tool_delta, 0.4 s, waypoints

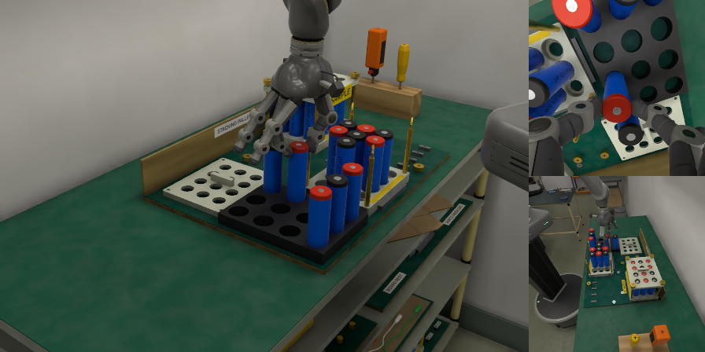R 74 473 1063, -3 100 -1, -86 -4 -51, 30, tips 0 -28 175, 30 114 165, 0 26 177, -30 112 166. Base. Camera 623, 1 45 89, 100 -2 0

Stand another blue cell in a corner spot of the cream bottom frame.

R500501423500500499485t500527490i500487507m500461480r500487508 B500500500
